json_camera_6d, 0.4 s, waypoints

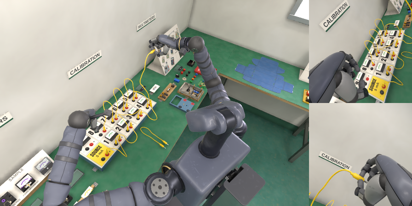R -11 -255 1055, -66 42 63, -64 -75 -17, 0, tips 17 37 105, 19 56 107, 6 45 62, -10 43 56, -22 42 51. L -265 105 971, 10 63 77, 29 72 -63, 11, tips 17 -29 106, 17 -66 107, 6 -44 74, -10 -40 66, -21 -39 60. Base. Camera 1178, 9 -67 -73
{"right": {"position": [-0.011, -0.255, 1.055], "rotation": [-0.400, 0.512, -0.760, -0.640, -0.750, -0.169], "gripper": 0.000, "thumb": [0.017, 0.037, 0.105], "index": [0.019, 0.056, 0.107], "middle": [0.006, 0.045, 0.062], "ring": [-0.010, 0.043, 0.056], "little": [-0.022, 0.042, 0.051]}, "left": {"position": [-0.265, 0.105, 0.971], "rotation": [0.951, -0.288, 0.110, 0.292, 0.724, -0.626], "gripper": 0.011, "thumb": [0.017, -0.029, 0.106], "index": [0.017, -0.066, 0.107], "middle": [0.006, -0.044, 0.074], "ring": [-0.010, -0.040, 0.066], "little": [-0.021, -0.039, 0.060]}, "base": [0.000, 0.000, 0.000]}

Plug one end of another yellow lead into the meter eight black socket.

{"right": {"position": [-0.086, -0.289, 0.993], "rotation": [-0.361, 0.526, -0.770, -0.623, -0.750, -0.220], "gripper": 0.000, "thumb": [0.021, 0.055, 0.095], "index": [0.023, 0.038, 0.094], "middle": [0.007, 0.044, 0.063], "ring": [-0.010, 0.043, 0.056], "little": [-0.021, 0.041, 0.051]}, "left": {"position": [-0.265, 0.105, 0.971], "rotation": [0.951, -0.289, 0.109, 0.291, 0.724, -0.625], "gripper": 0.011, "thumb": [0.017, -0.028, 0.106], "index": [0.018, -0.067, 0.107], "middle": [0.006, -0.044, 0.074], "ring": [-0.010, -0.040, 0.066], "little": [-0.021, -0.039, 0.060]}, "base": [0.000, 0.000, 0.000]}
